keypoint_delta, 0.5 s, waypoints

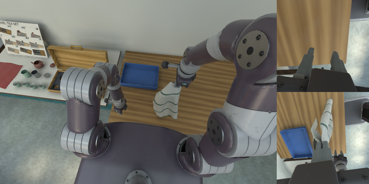R 191 565 341, 0 99 10, -13 10 -99, 3. L -120 924 340, 0 100 1, -39 1 -92, 40. Base. Head 8 62. Camera 1020, 0 88 47, 100 0 0

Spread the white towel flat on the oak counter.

R500501501499500494500499503 L500500500500500500500500500 B500501500
